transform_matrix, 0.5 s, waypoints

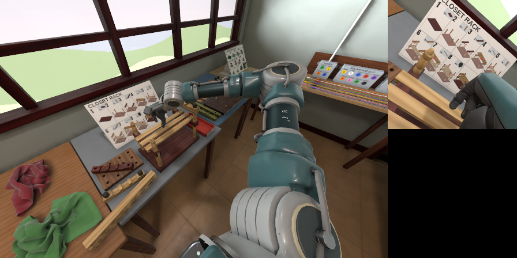R 575 -257 249, 6 2 -100, 99 11 6, 21, tips 14 22 124, 15 72 125, 6 43 74, -10 40 66, -22 39 59. Base. Camera 113 -61 669, 53 -48 -70, -67 -74 0
matrix: -0.107 0.992 0.062 0.575 0.994 0.106 0.016 -0.257 0.009 0.064 -0.998 0.249; gripper: 0.021; thumb: 0.014 0.022 0.124; index: 0.015 0.072 0.125; middle: 0.006 0.043 0.074; ring: -0.010 0.040 0.066; little: -0.022 0.039 0.059
base: 0.000 0.000 0.000

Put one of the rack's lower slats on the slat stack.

matrix: -0.108 0.992 0.062 0.560 0.994 0.107 0.014 -0.311 0.007 0.063 -0.998 0.205; thumb: 0.015 0.022 0.124; middle: 0.006 0.043 0.075; ring: -0.010 0.040 0.065
